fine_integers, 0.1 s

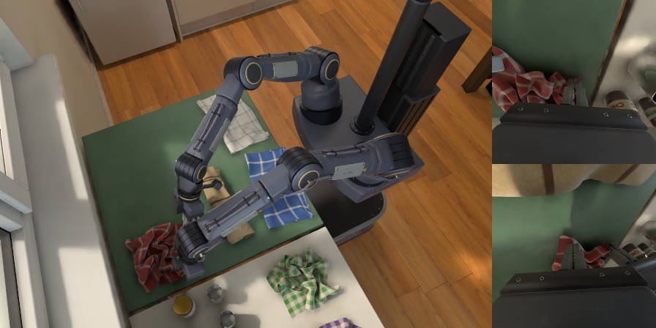R 690 85 829, 35 33 -88, -14 94 30, 1. L 739 201 816, 26 -1 -97, 4 100 0, 3. Base. Camera 651 490 1867, -19 -44 -88, -90 44 -3
68998,8457,82869,-1172,27275,4553,120,73860,20103,81563,512,28784,-79,262,0,0,0

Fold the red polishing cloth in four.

68607,8529,82488,-1636,27314,4133,25,73794,20110,81076,506,28838,-80,0,2,3,0
